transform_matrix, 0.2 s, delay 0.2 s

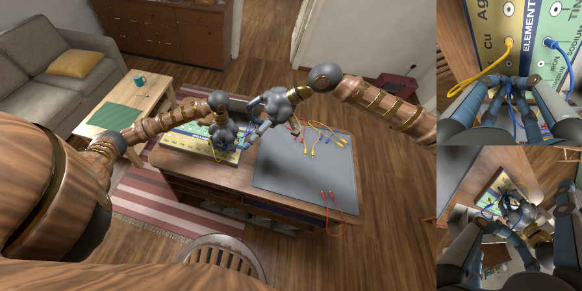R 600 45 267, 0 57 -82, -1 82 57, 0, tips 0 -8 164, 129 0 171, 0 7 164, -115 0 177. L 579 140 63, -1 -14 -99, 70 71 -10, 5, tips 0 12 178, 14 0 178, 0 -13 179, -11 0 178. Base. Camera 104 22 811, 53 17 -83, 31 -95 0
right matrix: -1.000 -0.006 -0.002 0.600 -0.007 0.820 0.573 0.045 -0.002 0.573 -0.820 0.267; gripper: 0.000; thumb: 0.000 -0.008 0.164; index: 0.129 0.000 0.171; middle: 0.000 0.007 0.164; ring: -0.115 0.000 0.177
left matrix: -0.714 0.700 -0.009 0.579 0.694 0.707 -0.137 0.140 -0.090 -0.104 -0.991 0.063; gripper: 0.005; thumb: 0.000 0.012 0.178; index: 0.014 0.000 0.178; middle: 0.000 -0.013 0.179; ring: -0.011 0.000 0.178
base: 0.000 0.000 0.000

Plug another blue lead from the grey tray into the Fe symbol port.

right matrix: -1.000 -0.007 -0.002 0.600 -0.007 0.820 0.573 0.045 -0.002 0.573 -0.820 0.267; gripper: 0.001; thumb: 0.000 -0.001 0.159; middle: 0.000 -0.002 0.157; ring: -0.116 0.000 0.177
left matrix: -0.715 0.699 -0.009 0.579 0.694 0.707 -0.136 0.140 -0.089 -0.103 -0.991 0.059; gripper: 0.000; thumb: 0.000 -0.006 0.166; index: -0.014 0.000 0.159; middle: 0.000 0.016 0.159; ring: 0.016 0.000 0.159
